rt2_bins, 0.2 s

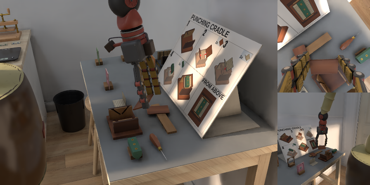R 522 -79 107, 18 -12 -98, -58 -82 -1, 72. Camera 298 -777 509, 23 85 -47, 96 -29 -4

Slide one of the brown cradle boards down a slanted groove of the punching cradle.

0 124 133 130 125 113 151 130
